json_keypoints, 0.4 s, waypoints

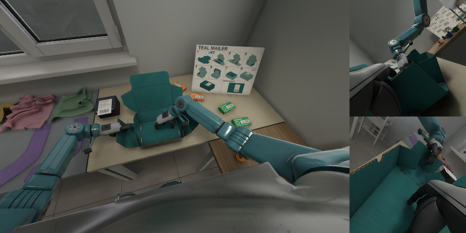R 460 -29 16, 1 1 -100, 14 99 1, 54, tips 16 -2 124, 15 90 125, 6 44 72. L 451 164 45, 6 -53 -85, -10 84 -53, 35, tips 17 -11 110, 16 -80 110, 6 -44 74. Base. Head -13 56. Camera 120 -15 617, 55 -12 -82, -22 -98 0
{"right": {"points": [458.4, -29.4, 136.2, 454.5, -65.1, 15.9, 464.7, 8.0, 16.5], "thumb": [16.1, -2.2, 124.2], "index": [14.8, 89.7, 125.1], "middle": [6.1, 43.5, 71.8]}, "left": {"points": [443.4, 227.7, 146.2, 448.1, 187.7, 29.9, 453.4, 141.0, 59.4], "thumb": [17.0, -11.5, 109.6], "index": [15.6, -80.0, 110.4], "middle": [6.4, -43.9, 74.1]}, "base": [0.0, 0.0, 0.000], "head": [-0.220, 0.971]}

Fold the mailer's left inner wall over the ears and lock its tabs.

{"right": {"points": [456.9, -32.0, 120.4, 452.8, -61.3, 0.4, 460.9, -2.4, 0.5], "thumb": [15.0, 2.7, 124.9], "index": [15.2, 91.3, 125.3], "middle": [6.1, 43.5, 72.4]}, "left": {"points": [442.1, 155.5, 187.8, 443.8, 140.5, 65.9, 449.5, 90.9, 83.6], "thumb": [16.4, -14.3, 109.0], "middle": [6.4, -43.8, 74.1]}, "base": [0.0, 0.0, -0.001]}
